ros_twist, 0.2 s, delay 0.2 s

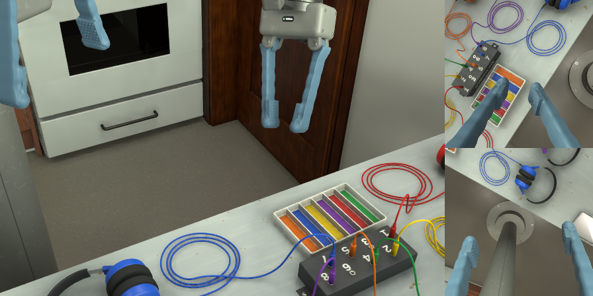R 400 -115 325, 0 0 -100, 12 -99 0, 124. L 565 129 170, 16 -47 -87, -97 11 -24, 31. Camera 803 -455 587, -40 69 -60, 86 51 1

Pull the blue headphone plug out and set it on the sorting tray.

right_twist: {linear: {x: 0.000, y: 0.000, z: 0.000}, angular: {x: 0.00, y: 0.00, z: 0.00}}
right_gripper: {position: 0.124}
left_twist: {linear: {x: 0.096, y: -0.063, z: -0.084}, angular: {x: -0.48, y: 0.16, z: 1.09}}
left_gripper: {position: 0.018}
